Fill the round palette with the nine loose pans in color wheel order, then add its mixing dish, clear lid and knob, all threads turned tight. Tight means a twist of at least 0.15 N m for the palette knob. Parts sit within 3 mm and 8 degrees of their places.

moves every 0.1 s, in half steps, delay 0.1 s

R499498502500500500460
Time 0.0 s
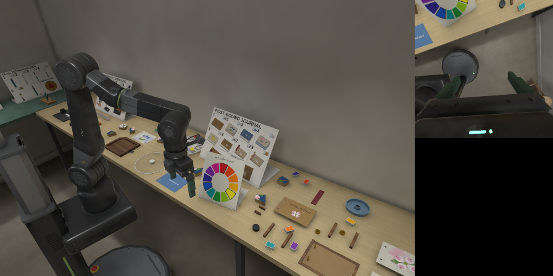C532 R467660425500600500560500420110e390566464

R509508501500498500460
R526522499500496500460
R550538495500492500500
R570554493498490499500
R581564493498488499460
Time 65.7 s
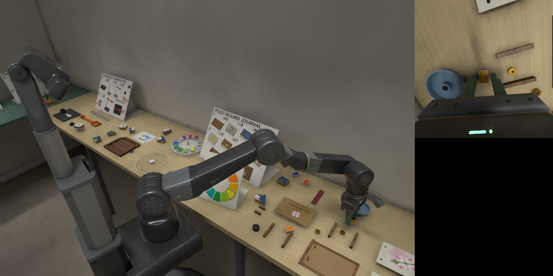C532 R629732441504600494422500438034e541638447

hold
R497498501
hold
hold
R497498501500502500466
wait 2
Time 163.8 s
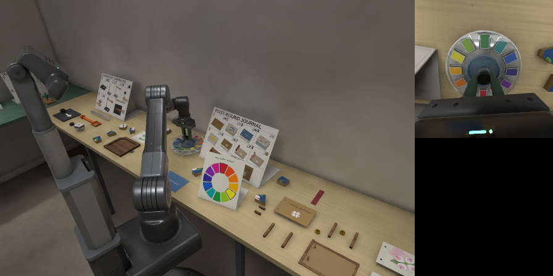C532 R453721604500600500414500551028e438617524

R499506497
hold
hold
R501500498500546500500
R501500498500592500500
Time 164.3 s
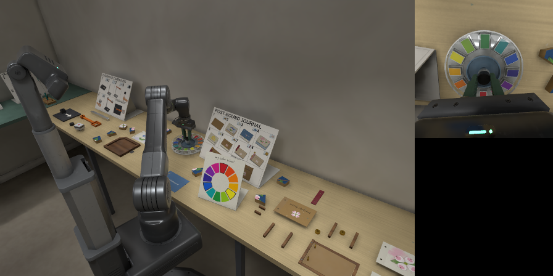C532 R453723604500600500416500554028e438618525

R501500498500612500500
R499500497500614500500
R499500497500614500500
R499500497500614500500
R499500497500614500500
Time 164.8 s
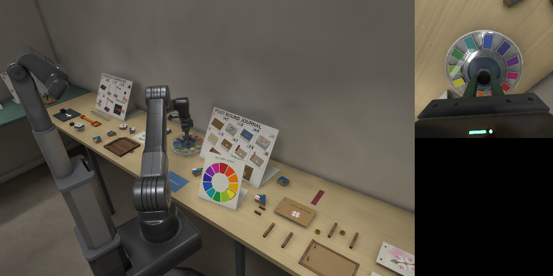C532 R453723604500600500503500600028e438618525

R501500498500614500500
R501500498500612500500
R501500498500612500500
R499500497500614500500
R499500497500614500500
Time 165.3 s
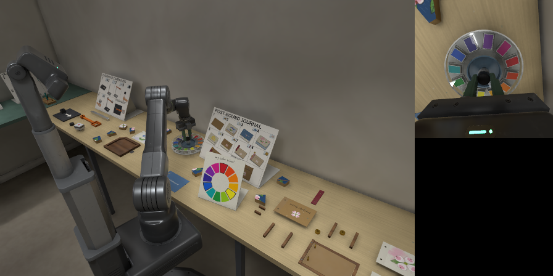C532 R453723604500600500588500548028e438618525

R499500497500614500500
R501500498500614500500
R501500498500614500500
R501500498500612500500
R501500498500612500500
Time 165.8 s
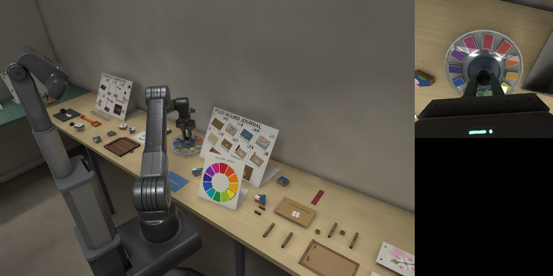C532 R453723604500600500585500448028e438618525

R499500497500614500500
R499500497500614500500
R499500497500614500500
R501500498500614500500
R501500498500614500500
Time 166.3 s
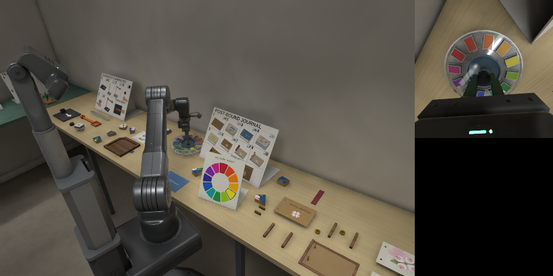C532 R453723604500600500497500400028e438618525

R501500498501612498500
R501500498500612500500
R499500497500614500500
R499500497500606500500
R499500497500568500500
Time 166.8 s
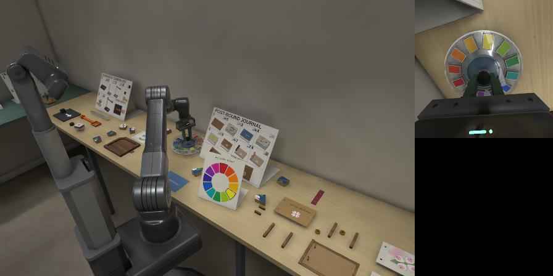C532 R453723604500600500412500452028e438618525

hold
hold
hold
R501500498500500500511
hold
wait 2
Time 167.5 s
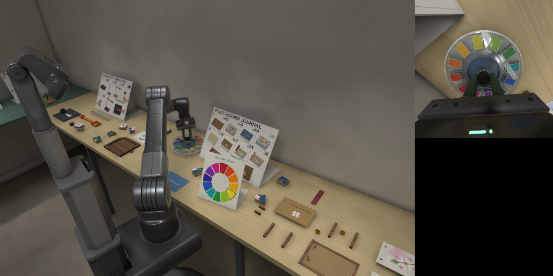C532 R453723604500600500404500471029e438618525

hold
hold
R499496497500474500500
R499498497500428500500
R499498497500394500500
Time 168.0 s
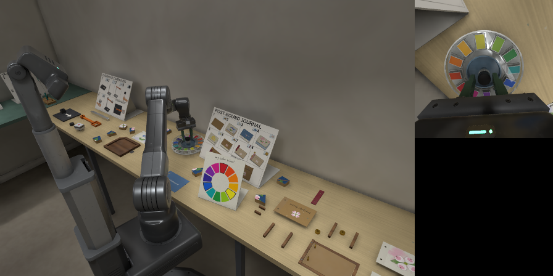C532 R453723604500600500410500457039e438618525

R499498497500384500500
R499496497500384500500
R499496497500384500500
R499496497502384501500
R499498497500382500500
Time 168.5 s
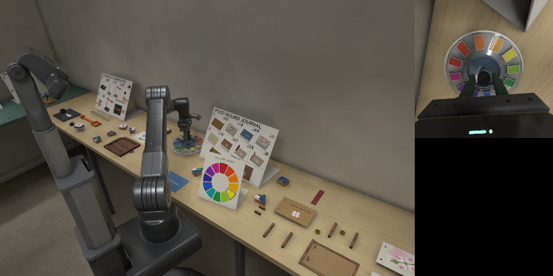C532 R453723604500600500493500400039e438618525

R499498497500382500500
R499498497500384500500
R501496498500384500500
R501498498500384500500
R499498497500384500500
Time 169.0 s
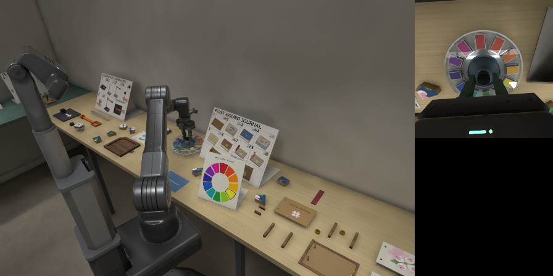C532 R453723604500600500585500447039e438618525

R499498497500384500500
R499496497500382500500
R499498497500382500500
R499498497500384500500
R499498497500384500500
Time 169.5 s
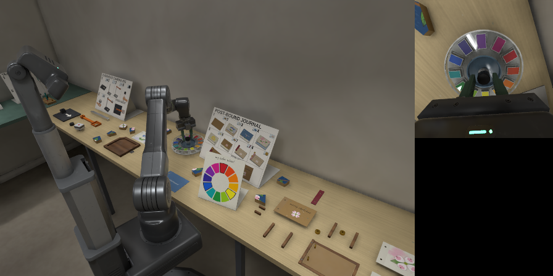C532 R453723604500600500587500550039e438618525

R499496497500384500500
R499496497500384500500
R501496498500382500500
R501498498500382500500
R499498497500384500500
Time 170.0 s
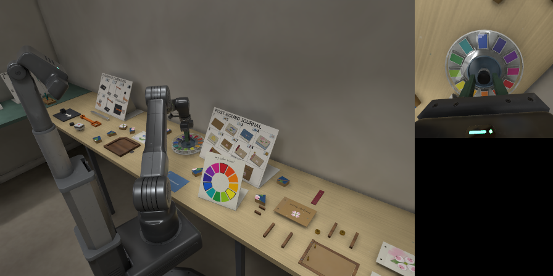C532 R453723604500600499497501600039e438618525

R499498497502384501500
R499498497502410501500
R499498497500454500500
hold
hold
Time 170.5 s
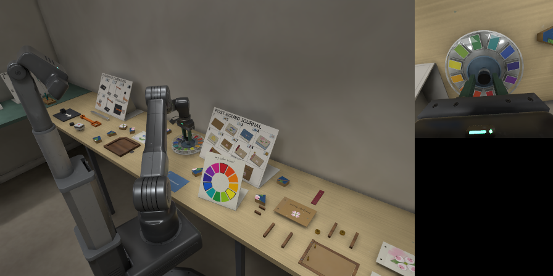C532 R453723604500600499430500572039e438618525

hold
R501496498503502499462
hold
R499498497500500500500
hold
hold
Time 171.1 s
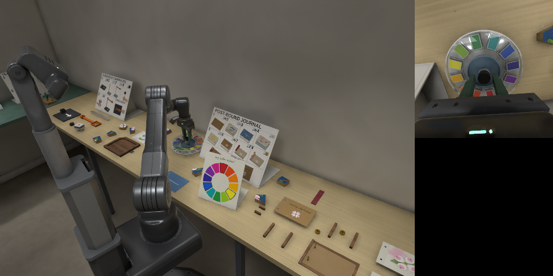C532 R453722604500600500431500572032e438618524

hold
R499498497500526500500
R499498497500572500500
R499498497500604500500
R499498497500614500500
